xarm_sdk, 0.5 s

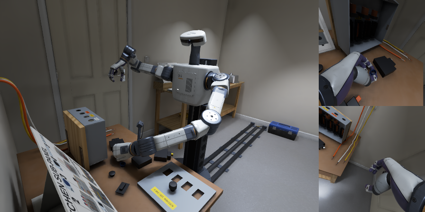R 450 -359 300, 0 0 -100, 98 -18 0, 42, tips 15 18 125, 23 76 126, 6 76 126, -10 40 66, -22 39 59. L 665 36 15, -39 -67 -63, -87 50 0, 7, tips 15 -32 124, 15 -63 125, 6 -44 68, -9 -41 60, -21 -40 54. Base. Camera 1026 666 497, -67 -68 -32, -72 69 4
right.set_servo_cartesian([450.2, -359.3, 299.7, 179.8, 0.1, 79.8])
right.set_gripper_position(376)
right.move_thumb(14.8, 18.3, 124.7)
right.move_index(23.3, 75.8, 125.7)
right.move_middle(6.3, 75.8, 125.6)
right.move_ring(-10.1, 40.1, 66.2)
right.move_little(-21.6, 39.2, 59.5)
left.set_servo_cartesian([665.3, 35.9, 14.9, 179.9, -50.7, -119.8])
left.set_gripper_position(62)
left.move_thumb(15.4, -31.6, 124.1)
left.move_index(15.2, -63.5, 125.3)
left.move_middle(6.4, -43.8, 67.5)
left.move_ring(-9.4, -40.8, 60.3)
left.move_little(-21.0, -40.4, 54.3)
base.move(0.0, 0.0, 0.0)

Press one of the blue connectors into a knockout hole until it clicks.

right.set_servo_cartesian([450.6, -359.3, 299.8, 179.9, 0.0, 79.6])
right.move_thumb(14.8, 17.9, 124.7)
right.move_middle(6.2, 75.9, 125.6)
right.move_ring(-10.2, 40.2, 65.9)
right.move_little(-20.8, 39.2, 59.1)
left.set_servo_cartesian([642.2, 42.4, 41.3, 180.0, -42.5, -119.9])
left.set_gripper_position(0)
left.move_thumb(15.4, -35.7, 123.0)
left.move_index(15.2, -59.5, 124.3)
left.move_middle(6.3, -43.7, 67.1)
left.move_ring(-10.4, -41.4, 59.8)
left.move_little(-20.7, -40.4, 54.0)
base.move(-0.2, 0.0, 0.0)
